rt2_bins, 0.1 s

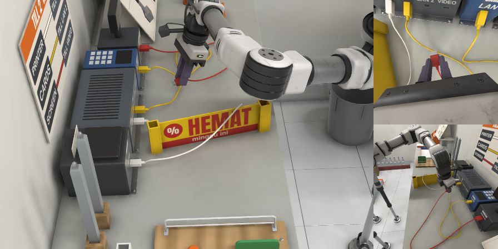R 744 -81 78, 29 17 -94, 48 -88 -1, 20. Base. Camera 522 1118 1049, 13 -72 -69, -99 -13 -5

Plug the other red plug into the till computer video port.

0 137 131 128 128 127 114 231 128 128 128
